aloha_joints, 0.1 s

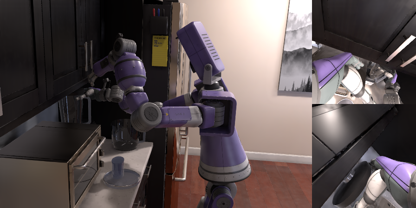R joints 67 11 -41 84 -16 -71 133, 694 -76 362, 89 41 -22, 42 -91 0, 96, tips 15 -15 122, 20 115 118, 3 113 122, -13 110 120. L joints 98 39 -34 95 78 -99 91, 485 131 518, 9 -78 -62, -91 -32 27, 96, tips 15 12 123, 21 -106 124, 4 -106 125, -13 -107 122. Torso joints 536. Camera 89 1571 796, 11 -96 -26, -99 -12 3
[1.707, 0.688, -0.587, 1.656, 1.370, -1.734, 1.596, 1.00, 0.015, 0.012, 0.123, 0.021, -0.106, 0.124, 0.004, -0.106, 0.125, -0.013, -0.107, 0.122, 1.176, 0.193, -0.718, 1.472, -0.274, -1.242, 2.326, 1.00, 0.015, -0.015, 0.122, 0.020, 0.115, 0.118, 0.003, 0.113, 0.122, -0.013, 0.110, 0.120, 0.536]

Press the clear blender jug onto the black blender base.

[1.704, 0.689, -0.586, 1.659, 1.371, -1.734, 1.597, 1.00, 0.015, 0.012, 0.123, 0.021, -0.106, 0.124, 0.004, -0.106, 0.125, -0.013, -0.107, 0.122, 1.201, 0.161, -0.726, 1.350, -0.303, -1.158, 2.369, 1.00, 0.015, 0.029, 0.123, 0.020, 0.089, 0.125, 0.005, 0.094, 0.124, -0.012, 0.098, 0.123, 0.536]
